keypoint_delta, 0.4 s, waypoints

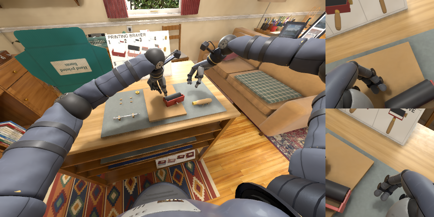R 169 358 506, -22 91 -36, -40 26 88, 43, tips 15 18 125, 24 76 126, 7 75 125, -10 40 66, -21 40 59. L 3 380 456, 32 93 -16, 42 -29 -86, 32, tips 15 -24 124, 24 -69 126, 6 -73 126, -10 -40 66, -21 -39 60. Head -8 49. Camera 468, 0 75 67, 100 0 0

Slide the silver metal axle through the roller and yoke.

R444510495517497497519502486t500500500i500500500m500500500r500500499l499500500 L425506424446528548463501530t501491499i499507499m500509499r500500500l500499499
